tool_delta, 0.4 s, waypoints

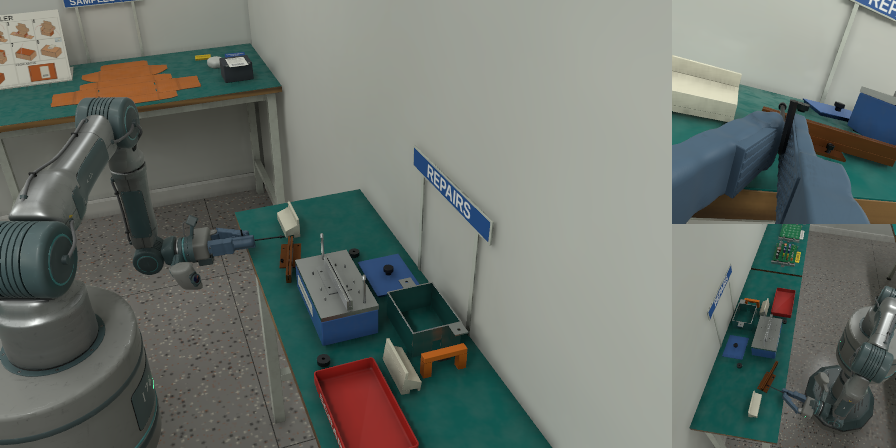R -242 864 1320, 99 -9 7, 7 0 -100, 3. Base. Camera 898, -2 53 85, 100 3 0

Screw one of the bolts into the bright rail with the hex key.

R517500499496499499497
